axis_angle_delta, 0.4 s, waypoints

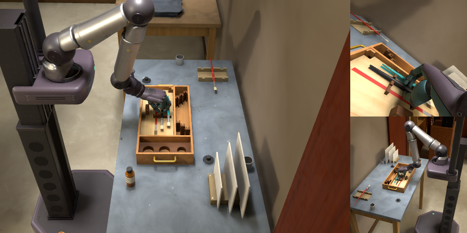R 435 38 64, 28 0 -96, 96 0 28, 15, tips 14 27 124, 24 57 125, 6 57 125, -10 43 56, -22 42 51. Base. Camera 446 -1165 1108, 3 74 -67, 100 -2 2

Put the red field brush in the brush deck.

position: 0.0 0.0 1.6; gripper: 1.5; thumb: 0.0 0.0 0.0; index: 0.0 0.0 0.0; middle: 0.0 0.0 0.0; ring: 0.0 0.0 0.0; little: 0.0 0.0 0.0
base: 0.0 0.0 0.0
